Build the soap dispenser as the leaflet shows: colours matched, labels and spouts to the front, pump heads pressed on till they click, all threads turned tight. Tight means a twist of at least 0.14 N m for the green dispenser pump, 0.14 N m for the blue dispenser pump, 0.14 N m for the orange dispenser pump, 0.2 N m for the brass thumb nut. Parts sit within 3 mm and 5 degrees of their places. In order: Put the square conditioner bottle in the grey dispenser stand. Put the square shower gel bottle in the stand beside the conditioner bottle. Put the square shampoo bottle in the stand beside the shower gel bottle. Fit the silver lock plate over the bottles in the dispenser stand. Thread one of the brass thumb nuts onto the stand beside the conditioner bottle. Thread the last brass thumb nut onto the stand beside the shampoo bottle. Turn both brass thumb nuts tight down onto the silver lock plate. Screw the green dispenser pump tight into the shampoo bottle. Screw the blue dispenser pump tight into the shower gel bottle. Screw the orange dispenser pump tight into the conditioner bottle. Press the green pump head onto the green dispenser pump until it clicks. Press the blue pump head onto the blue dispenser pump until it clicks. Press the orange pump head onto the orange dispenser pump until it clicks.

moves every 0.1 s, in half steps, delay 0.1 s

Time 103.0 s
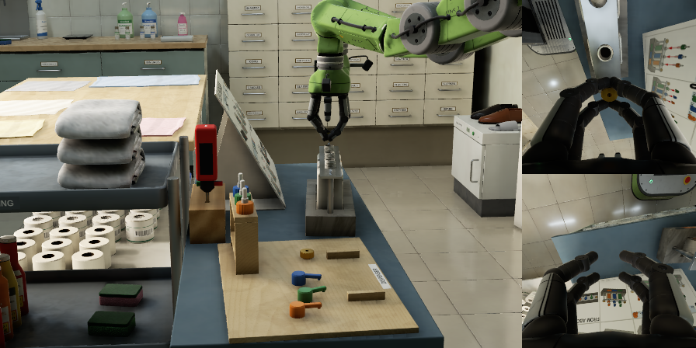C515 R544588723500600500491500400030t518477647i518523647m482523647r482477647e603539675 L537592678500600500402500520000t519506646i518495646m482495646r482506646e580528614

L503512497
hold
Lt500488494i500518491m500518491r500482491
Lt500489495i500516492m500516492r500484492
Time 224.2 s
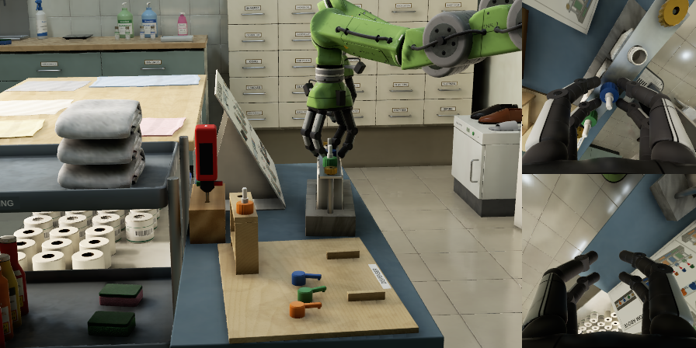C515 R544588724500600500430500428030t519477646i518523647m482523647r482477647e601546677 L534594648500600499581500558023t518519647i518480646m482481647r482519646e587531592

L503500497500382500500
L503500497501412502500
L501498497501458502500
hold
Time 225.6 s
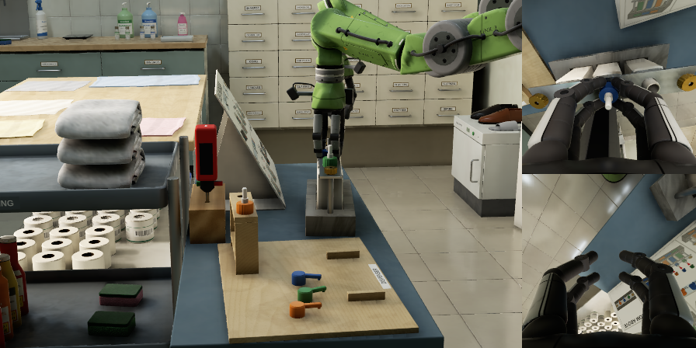C515 R544588724500600500430500428030t519477646i518523647m482523647r482477647e601546677 L534594648500600500523500597006t518510647i518489647m482488647r482512647e587534591

Li500506499m500500499r500500499
Lt500495498i500504498m500505499r500495499
Lt500489496i500510495m500512496r500486495
Lt500485493i500517491m500519492r500480491
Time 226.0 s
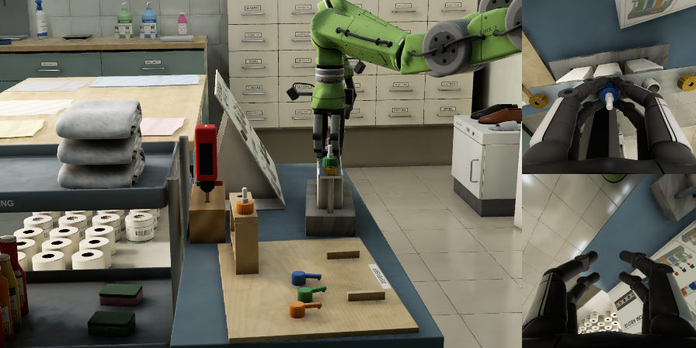C515 R544588724500600500430500428030t519477646i518523647m482523647r482477647e601546677 L534594648500600500523500597003t518511647i518492647m482488646r482513647e587534591

L504498498500530500500t500486493i500518490m500519491r500480491
L502498499500574500500t500492496i500512494m500513494r500488495
L502498499500604500500i500513493r500487494
L501498497500614500500i500512494m500511495r500488495
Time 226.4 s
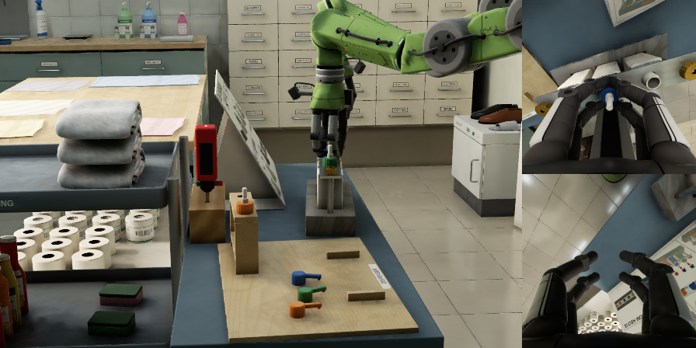C515 R544588724500600500430500428030t519477646i518523647m482523647r482477647e601546677 L534594648500600500546500589000t519505645i518493646m482492645r482509646e587533591

L501498497500616500500
L502498499500616500500t498493497i500515493m500510495r500485494
L502496499502588499500t498492496i500518491m500509495r500484492
L504496498502542499500t498492496i500520490m500510494r500482491
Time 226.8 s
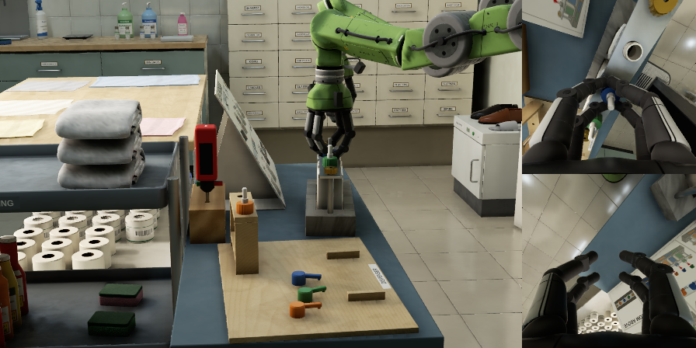C515 R544588724500600500430500428030t519477646i518523647m482523647r482477647e601546677 L534594648500600499596500526000t521503644i518492646m482498643r482509646e587530591

L504496498500512500500t497493497i500522490m500509495r500481491
hold
Lt498493497
Lt497497497i500519491m500505496r500484492
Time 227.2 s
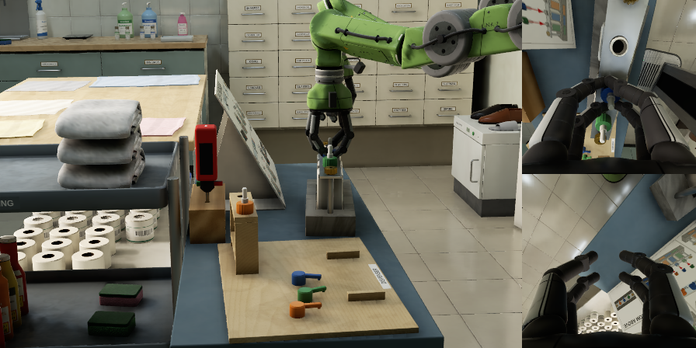C515 R544588724500600500430500428030t519477646i518523647m482523647r482477647e601546677 L534594648500600500600500509000t522500644i518490647m482500643r482510646e587530591

Lt497507501i500505497m500493501r500496497
Lt497519503i500491500m500481504r500509500
Lt498521503i500487500m500477504r500512500
Lt497526505m500473505r500511501
Lt498516502m500485502r500507500
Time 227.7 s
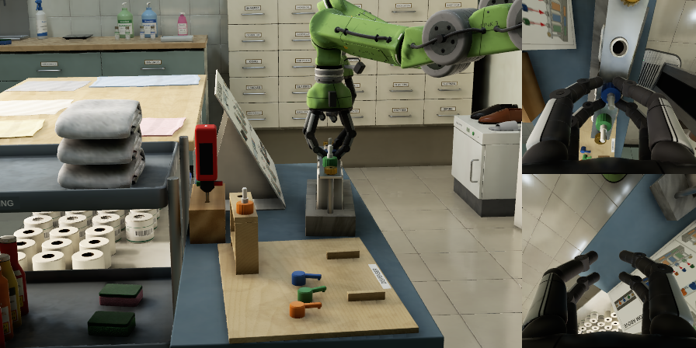C515 R543588724500600500430500428030t519477646i518523647m482523647r482477647e601546677 L534594648500600500600500508020t520517646i518482646m482483646r482519646e587530591

Lt499504500m500496500r500503500
Lt500498500m500502500r500501500
L498482496
L501456497t500498500
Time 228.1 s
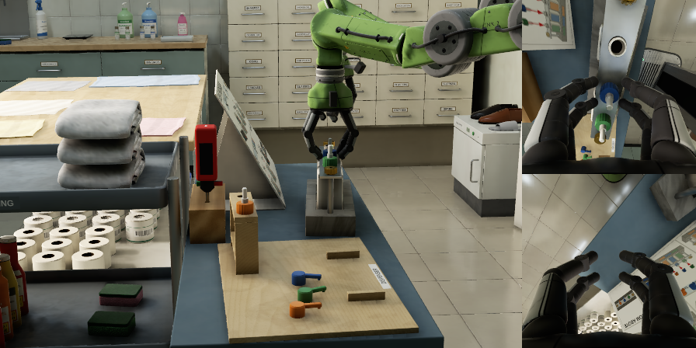C515 R544588724500600500430500428030t519477646i518523647m482523647r482477647e601546677 L534594648500600500600500508031t518524647i518477647m482476647r482523646e587530591

L501432497
Re498502501 L502420495500498500500e498458501
L490436472500472500500e496466491
L473466442500438500500
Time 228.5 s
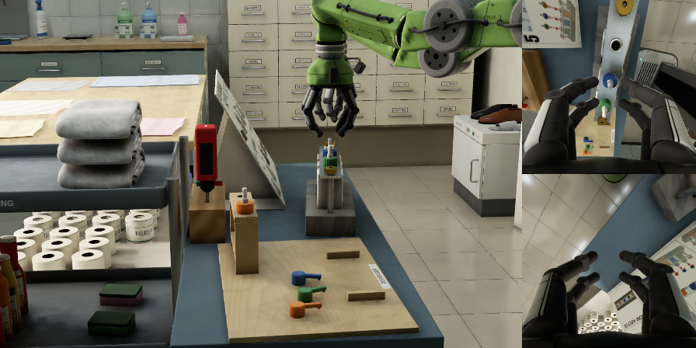C515 R544588724500600500431500428030t519477646i518523647m482523647r482477647e601547677 L534580648500600500599500510030t518523647i518477647m482477647r482524647e587524591

L460494417499412498500
L454506407499400498500
L450510404500396500500
L453510405498394501500
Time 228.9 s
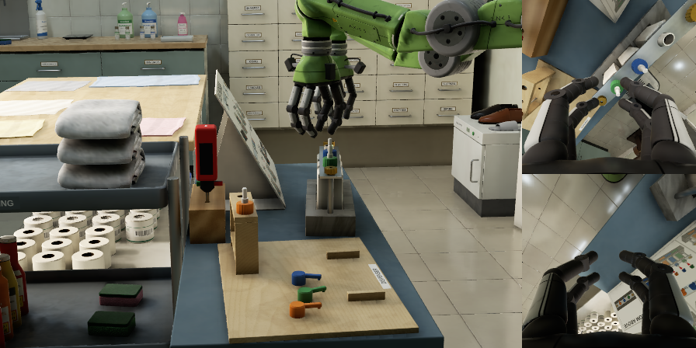C515 R544588724500600500430500428030t519477646i518523647m482523647r482477647e601546677 L525579631500600501573499568030t518523647i518477647m482477647r482524647e586525584

L455510404497394499500
L455510404498396501500
L453510405498396501500
L453510405498396501500
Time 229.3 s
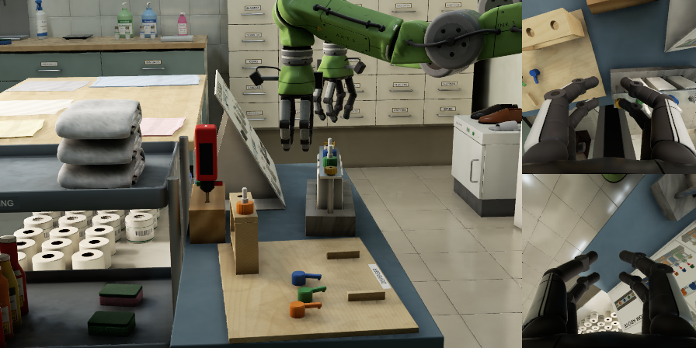C515 R544588724500600500430500428030t519477646i518523647m482523647r482477647e601546677 L515581611500600500505500600030t518523647i518477647m482477647r482524647e583529577

L453510405500396500500
L453510405500396500500
L453510405498394501500
L453508405498396501500
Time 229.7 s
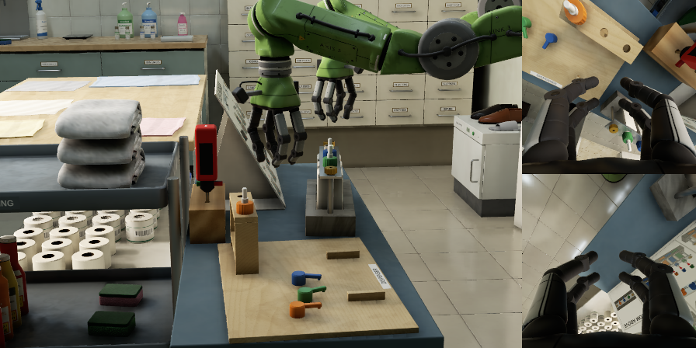C515 R544588724500600500430500428030t519477646i518523647m482523647r482477647e601546677 L504583591501600501434500575030t518523647i518477647m482477647r482524647e578533570

L455510409498398501500
L458508411498402501500
L464506426498418501500
L474504444499440503500
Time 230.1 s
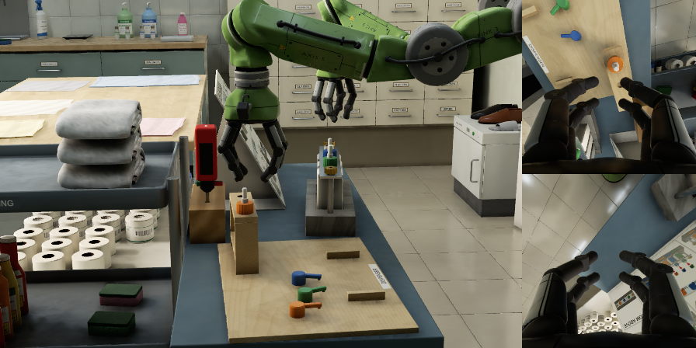C515 R544588724500600500430500428030t519477646i518523647m482523647r482477647e601546677 L494586572501600500401501512030t518523647i518477647m482477647r482524647e571534564

L486502467499464503500
L497500488
hold
L504498498500500500500
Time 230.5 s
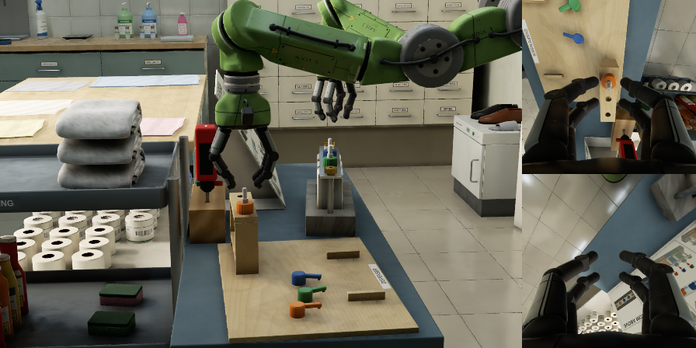C515 R544588724500600500430500428030t519477646i518523647m482523647r482477647e601546677 L491586566500600500401500489030t518523647i518477647m482477647r482524647e568534561

L502498499
hold
L502500499
hold
hold
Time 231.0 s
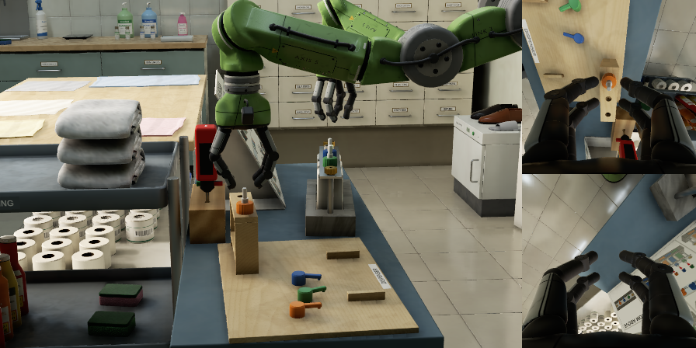C515 R544588724500600500430500428030t519477646i518523647m482523647r482477647e601546677 L491586566500600500401500489030t518523647i518477647m482477647r482524647e568534561

Re494510502 L502502499e496512502
L504522498e498518501
L504546498
L501550497
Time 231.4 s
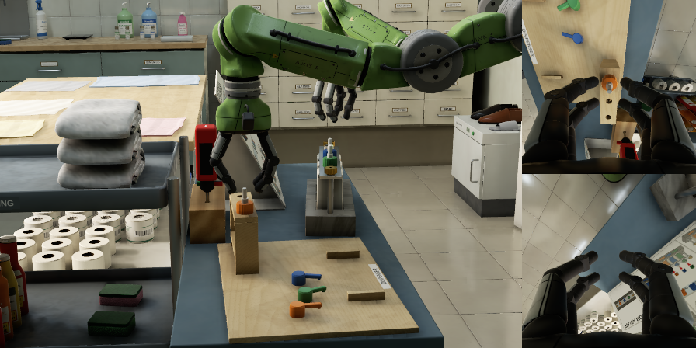C515 R544588724500600500430500428030t519477646i518523647m482523647r482477647e601548677 L492590566500600500401500489030t518523647i518477647m482477647r482524647e568536561

L501546497
L501526497
hold
hold
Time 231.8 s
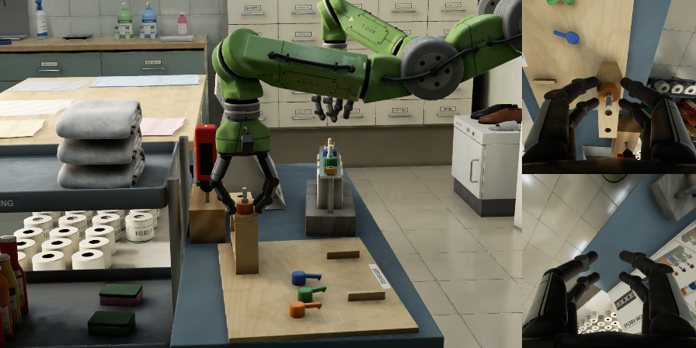C515 R543588724500600500430500428030t519477646i518523647m482523647r482477647e601548677 L491598566501600500401501489030t518523647i518477647m482477647r482524647e568539561

hold
Lt500495500i500505500m500505500r500495500
hold
Lt500495500i500505500m500505500r500495500
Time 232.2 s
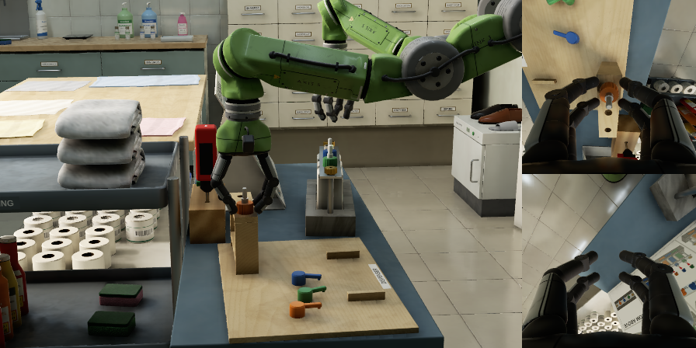C515 R544588724500600500430500428030t519477646i518523647m482523647r482477647e601548677 L491598566500600500401500489025t518520647i518479647m482479647r482521647e568539561

Lt500495500i500505500m500505500r500495500
Lt500495500i500505500m500505500r500495500
Lt500495500i500505500m500505500r500495500
Lt500495500i500505500m500505500r500495500
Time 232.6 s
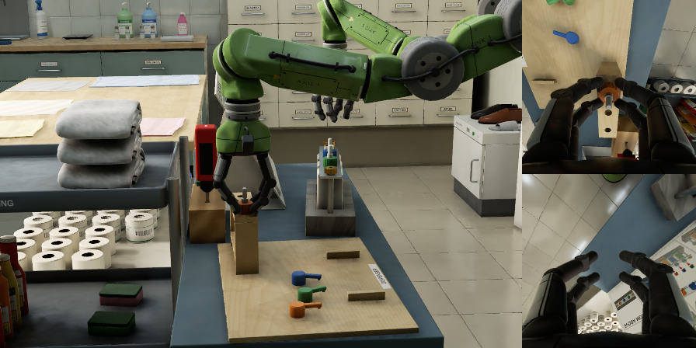C515 R544588724500600500430500428030t519477646i518523647m482523647r482477647e601548677 L491598566500600500401500489013t518514647i518485647m482485647r482515647e568539561

Lt500495500i500505500m500505500r500495500
Lt500495500i500505500m500503500r500495500
Lt500498499i500503499m500504499r500496499
Lt500494496i500510495m500512494r500489495
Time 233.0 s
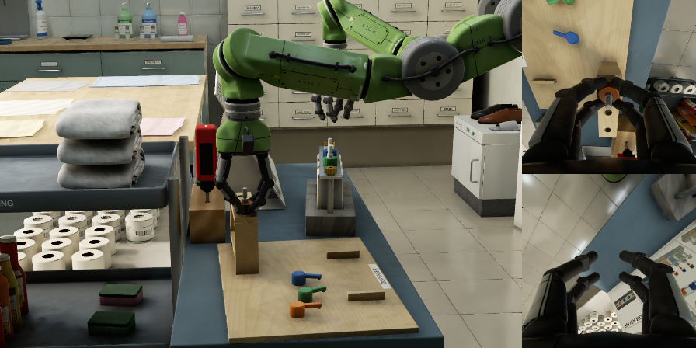C515 R544588724500600500430500428030t519477646i518523647m482523647r482477647e601548677 L491597566500600500401500489004t519509647i518489647m482488647r482512647e568539561

Lt500489494i500517491m500519490r500482491
L502484499t500488494i500518491m500520490r500481490
L502458499m500517492
L502432499t499489495r500484492
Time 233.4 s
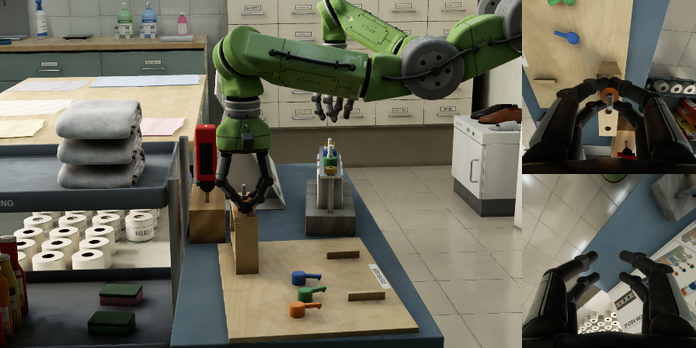C515 R544588724500600500430500428030t519477646i518523647m482523647r482477647e601548677 L491595566500600500401500489000t519507645i518494645m482493645r482508645e568539561

L504418498
L504412498
L502410499
L500408500
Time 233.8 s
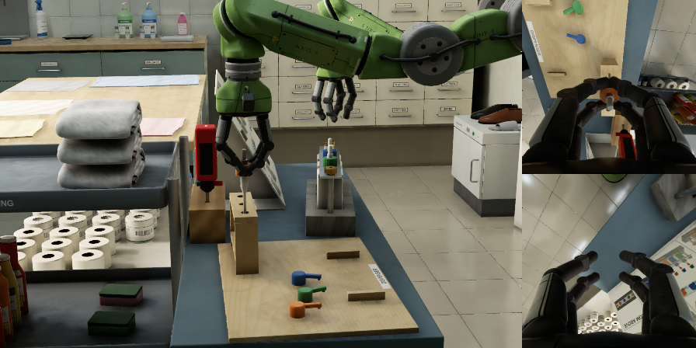C515 R544588724500600500430500428030t519477646i518523647m482523647r482477647e601548677 L492579566500600500401500489000t520506645i518494645m482493645r482508645e568534561

L503410501
Re498502501 L514426522500484500500e500446511
Re498504501 L529454557499456498500e516462523
L543480590499432498500
